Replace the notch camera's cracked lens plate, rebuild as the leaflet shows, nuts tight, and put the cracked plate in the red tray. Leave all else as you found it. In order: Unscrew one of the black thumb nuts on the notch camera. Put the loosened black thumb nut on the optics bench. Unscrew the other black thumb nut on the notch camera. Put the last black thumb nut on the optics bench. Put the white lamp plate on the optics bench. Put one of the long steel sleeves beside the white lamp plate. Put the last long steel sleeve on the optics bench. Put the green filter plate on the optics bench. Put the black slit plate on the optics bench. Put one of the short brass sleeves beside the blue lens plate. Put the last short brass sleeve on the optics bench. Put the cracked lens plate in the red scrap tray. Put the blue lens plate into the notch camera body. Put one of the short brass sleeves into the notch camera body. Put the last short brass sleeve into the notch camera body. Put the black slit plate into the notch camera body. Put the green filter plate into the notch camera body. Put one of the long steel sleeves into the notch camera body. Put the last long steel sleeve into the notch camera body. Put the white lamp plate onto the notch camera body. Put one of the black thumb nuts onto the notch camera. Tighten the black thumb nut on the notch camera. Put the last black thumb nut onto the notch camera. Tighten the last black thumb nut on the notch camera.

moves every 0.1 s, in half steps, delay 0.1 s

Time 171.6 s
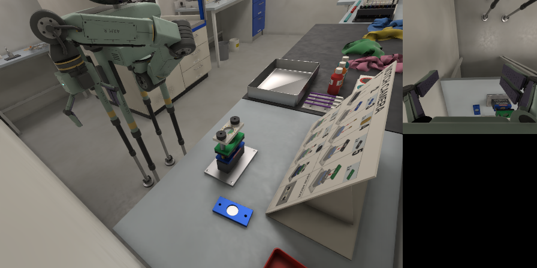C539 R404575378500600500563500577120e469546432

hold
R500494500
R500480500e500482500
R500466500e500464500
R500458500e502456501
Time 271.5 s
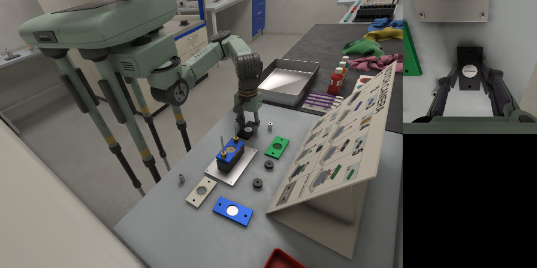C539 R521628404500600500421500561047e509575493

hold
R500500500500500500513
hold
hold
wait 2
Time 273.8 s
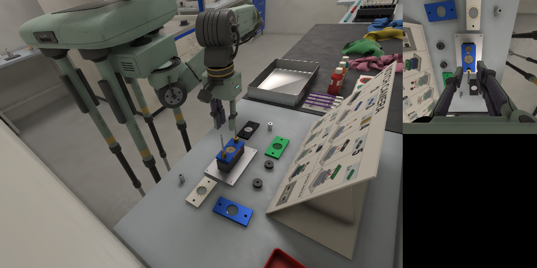C539 R497590363500600501421500561029e529547445

R491586485e517530485
R499562497
R500540500
R500530500
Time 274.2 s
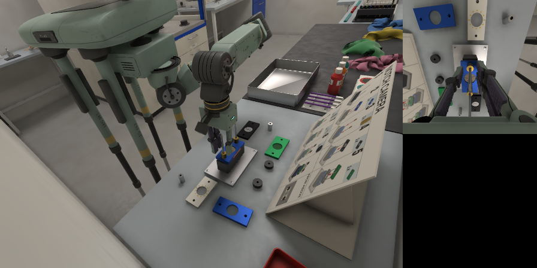C539 R494607358500600500420500560029e533553439

R500522500500500500481
hold
hold
hold
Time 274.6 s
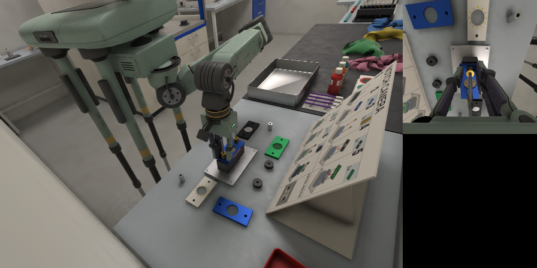C539 R494611358500600500420500560025e534554439

hold
hold
hold
R500500500500500500495
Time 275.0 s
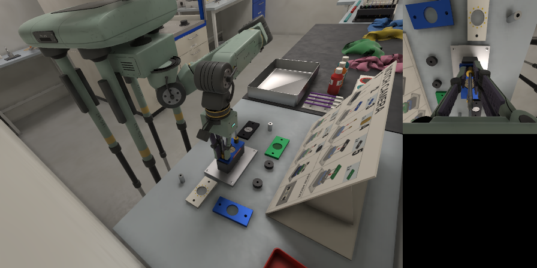C539 R494611358500600500420500560014e534554439

hold
hold
hold
hold
R502478501
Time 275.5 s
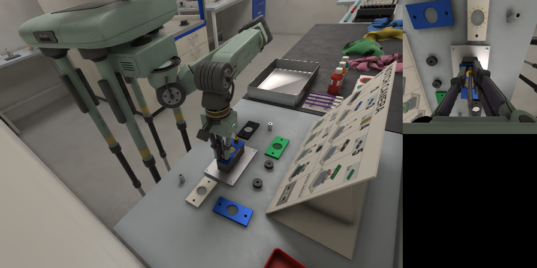C539 R494611358500600500420500560014e534554439

R502454501
R500430500
R500418500
R500412500
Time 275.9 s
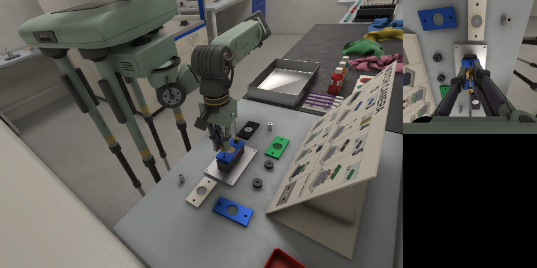C539 R494600358500600500420500560014e532551439

R499414497
R490438477e493478465
R481466451e506500431
R474504427e508506411
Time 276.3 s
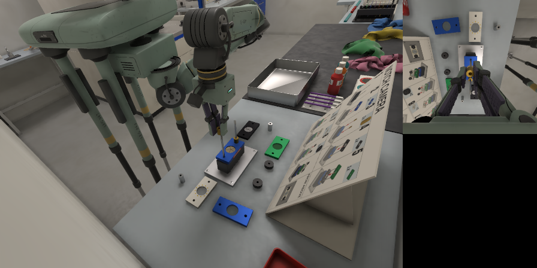C539 R493585354500600500420500560014e530545436

R469538416
R471564419e511534409
R472582426497502501500e515556411
R473592428e508550421
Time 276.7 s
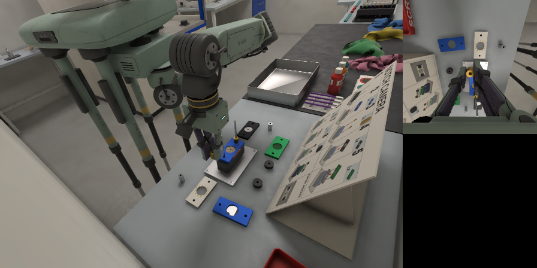C539 R487593338500600501420500560014e531548416

R473596428
R473594433
R476592436
R479586446
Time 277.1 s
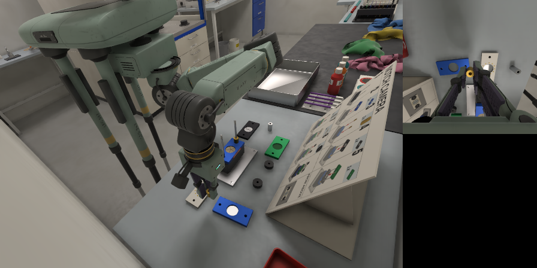C539 R481616321500600501421499561014e531559396

R485572462
R493552480
R498530495
R500512500
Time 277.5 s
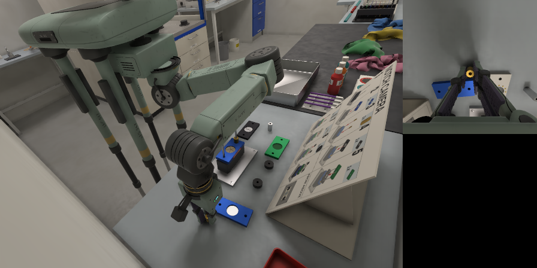C539 R479627316500600500421500561014e530564390

hold
hold
R500500500500500500514
hold
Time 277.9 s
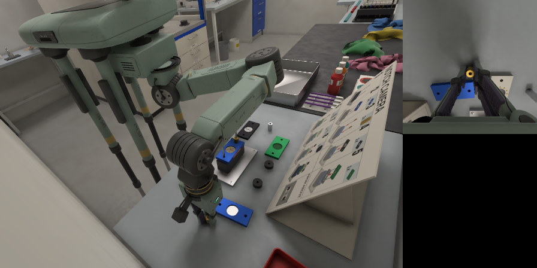C539 R479627316500600500421500561014e531564390

hold
hold
hold
hold
R500490500
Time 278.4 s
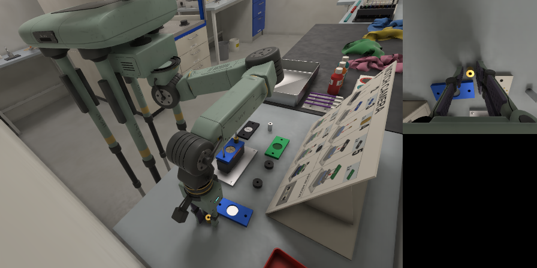C539 R479627316500600500421500561028e531564390

R500474500
R507446516
R518418540
R529398562
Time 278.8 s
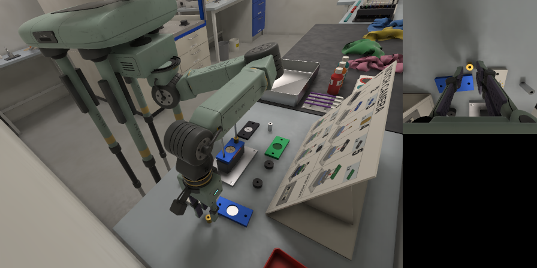C539 R481616320500600500421500561028e531559395

R535398573
R539404579
R541406584
R543414591e506486591
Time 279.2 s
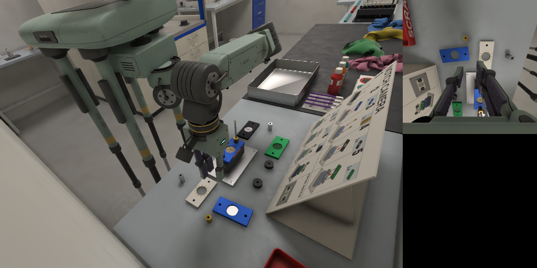C539 R488598334500600499421500561028e532553409

R546432599e508502596
R555454609
R557478614
R552510610e487516631
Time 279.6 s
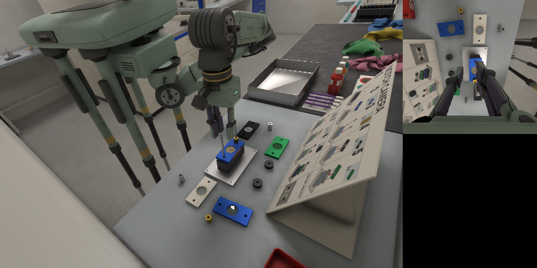C539 R498585355500600499421501561028e534552430

R546546594e479518625
R533578567e475516602
R516598530e490526556
R505592509e502528522
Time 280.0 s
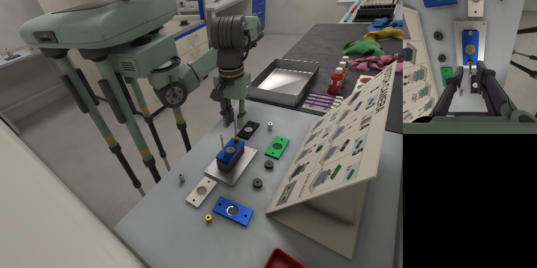C539 R506596373500600499421500561028e530557456

R500564500
R500538500
R498530499
R500520500500498500482
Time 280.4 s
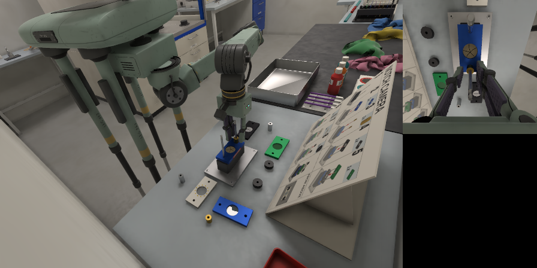C539 R506609373500600500421500561028e531562459

hold
hold
hold
hold
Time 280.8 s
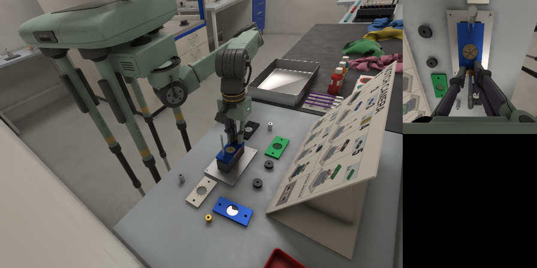C539 R506611373500600500420500560014e531563459

hold
hold
R500500500500500500496
R500500500500500500504
hold
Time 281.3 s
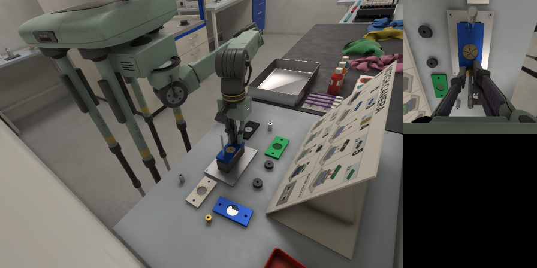C539 R506611373500600500420500560014e531563459

hold
hold
hold
R500478500
R500454500
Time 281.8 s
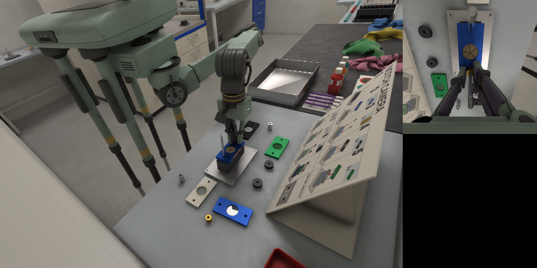C539 R506610373500600500420500560013e531563459

R500432500
R500418500
R500410500
R504414502
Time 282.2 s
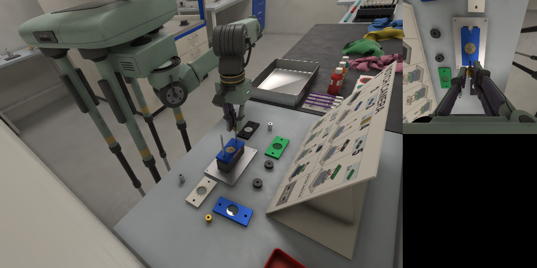C539 R506595373500600500420500560013e529558458

R529438510
R558466522e491502522
R585502530e481504546
R600534536e482518553
